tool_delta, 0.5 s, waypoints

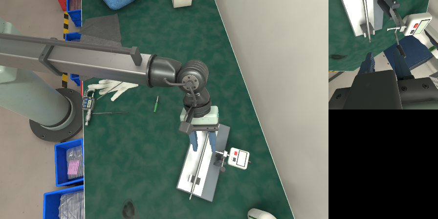R 107 559 98, 21 76 -62, 94 -33 -9, 42. Camera 781, -2 93 36, 100 2 0

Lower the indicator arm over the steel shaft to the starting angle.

R472549533513478486500
